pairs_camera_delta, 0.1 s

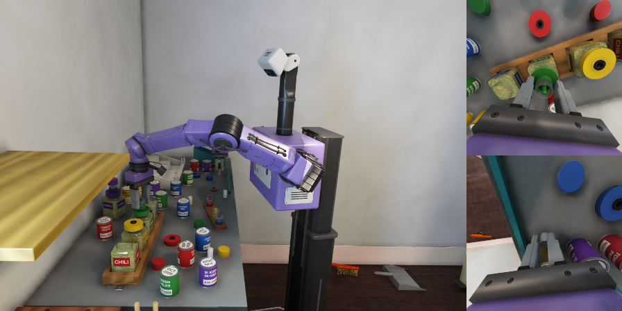R -81 74 1966, -4 96 26, -100 -2 -8, 18. L -330 168 1196, -4 96 27, -46 22 -86, 42. Base. Camera 627, 4 -96 -26

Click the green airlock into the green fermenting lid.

R: position x=-1 y=-20 z=-11 grip=-4 | L: position x=+2 y=-24 z=-6 rotation rx=+0.1 ry=+0.1 rz=+0.0 grip=+1 | base forward=+0 left=+0 turn_left=+0.0
